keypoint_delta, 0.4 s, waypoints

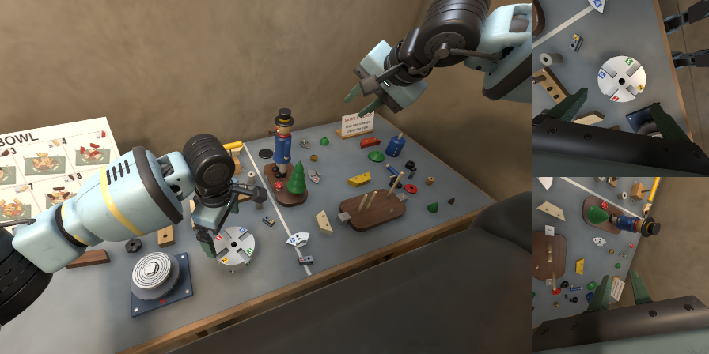R 198 251 467, -21 81 55, -71 -51 49, 33. L -97 465 290, -1 100 0, -32 0 -95, 110. Base. Head -20 45. Camera 572, 0 71 70, 100 0 0

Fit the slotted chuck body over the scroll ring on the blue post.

R499500500 L503521502502502501500500502 E501500
